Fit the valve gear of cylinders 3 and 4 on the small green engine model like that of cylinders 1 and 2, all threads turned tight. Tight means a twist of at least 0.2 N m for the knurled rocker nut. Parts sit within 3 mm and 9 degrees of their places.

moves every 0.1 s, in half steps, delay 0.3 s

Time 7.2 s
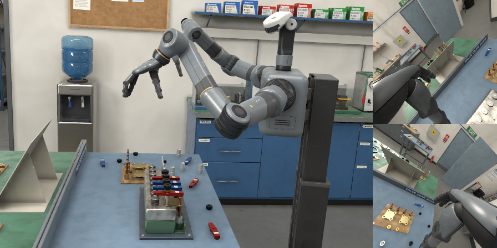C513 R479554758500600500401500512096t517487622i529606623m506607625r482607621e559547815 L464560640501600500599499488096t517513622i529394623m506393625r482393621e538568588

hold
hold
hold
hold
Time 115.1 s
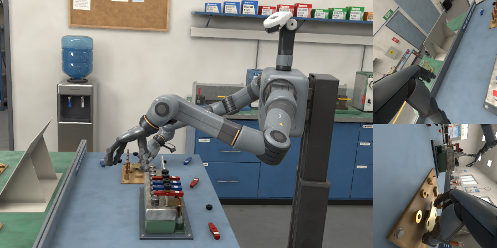C513 R451665754430571489504488401045t517504624i527588625m506544575r487540567e560596803 L460606579493599484592500462096t517513622i529394623m506393625r482393621e569585578

hold
Rt500504500i500496500
Ri500496500
Rt500498500i500496500
Rt499500500i500499500
Rt500505500i500495500m500500498r500500498
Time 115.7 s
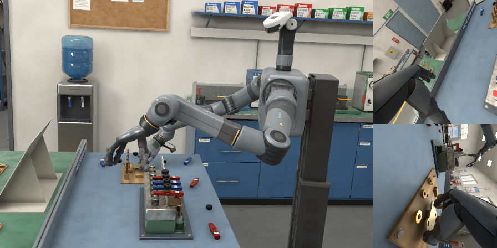C513 R452665754430571489504488401040t517508624i527584625m506544575r487540567e560596803 L460606579493599484592500462096t517513622i529394623m506393625r482393621e569585578

R500498500t500509500i500494499m500500497r500500497
R500488500e496486507
R500476500t501509500i500493499m500500497r500500497
R500460500m500500497r500500497
R503446495m500500497
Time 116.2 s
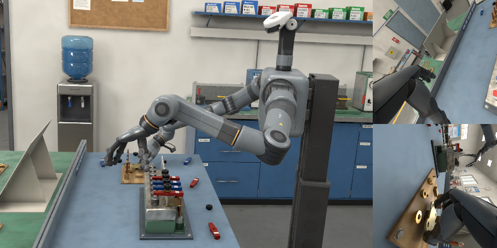C513 R452665754430571489504488401039t517508624i527582625m506544573r487540565e560596803 L460606579493599484592500462096t517513622i529394623m506393625r482393621e569585578

R514436471m500500497r500500497
R528438445
R535442426m500500497r500501497e489436526
R538448420e483438516
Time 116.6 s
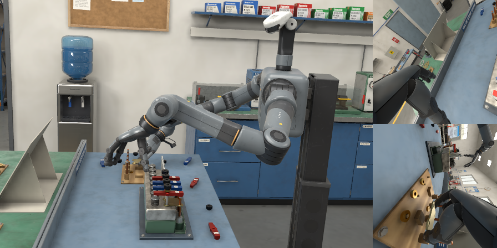C513 R452657753430571489503488401038t517509624i527582625m506544569r487540561e561590807 L460606579493599484592500462096t517513622i529394623m506393625r482393621e569585578

R540454420m500500497r500501498e499482506
R539456421498498499500
R542456420
R540450420i499492500m500501499r500501499
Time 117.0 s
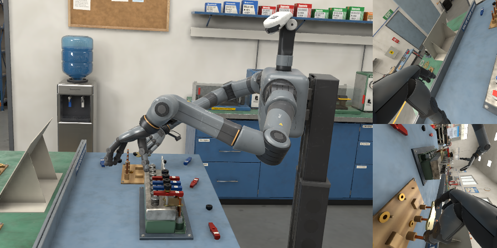C513 R458645739430571490503489401038t517509624i527582625m506544566r487541558e559578812 L460606579493599484592500462096t517513622i529394623m506393625r482393621e569585578

R540450415
R541448413
R541448413
R541450413
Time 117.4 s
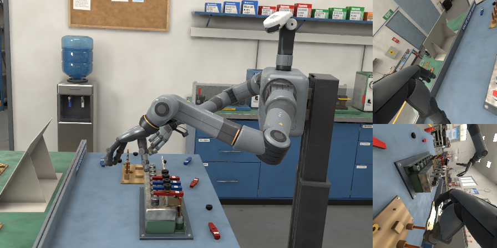C513 R467635722431571489504489401038t517509624i527582625m506544564r487542557e562586810 L460606579493599484592500462096t517513622i529394623m506393625r482393621e569585578

R541450413
R543450414
R543452414
R543454414
